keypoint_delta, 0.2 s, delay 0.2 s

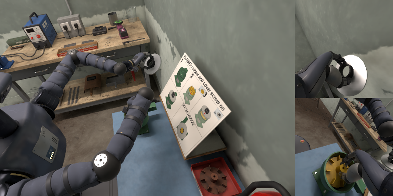R -145 675 571, 0 100 0, -65 0 76, 19, tips 14 29 124, 23 63 125, 6 61 125, -10 43 56, -22 42 51. L -53 584 907, 59 71 38, -37 66 -65, 46, tips 15 -16 124, 23 -77 126, 6 -77 125, -10 -43 56, -22 -42 51. Base. Camera 779, -8 70 71, 99 12 0

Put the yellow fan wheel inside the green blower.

R501502500485500508516500493t502516495i498491497m500494498r500500500l501500501 L500500500505490510494509490t502477496i499511499m500511497r500500500l500500500 B500500500
